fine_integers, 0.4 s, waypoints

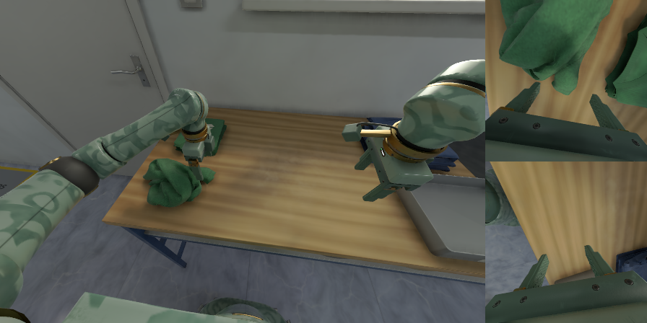R 419 -237 174, 15 -7 -99, 99 0 15, 69. L 502 187 70, 0 -1 -100, 100 1 0, 96. Base. Head 8 48. Camera 165 11 481, 66 9 -74, 14 -99 0
41897,-23696,17392,21199,20983,926,6928,50193,18744,6964,22027,22296,-51,9552,0,0,0,1391,8367

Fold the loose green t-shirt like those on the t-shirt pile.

41893,-23689,17387,21199,20984,924,6928,50300,18842,4821,22020,22282,-58,9152,1,-4,-1,1387,8367
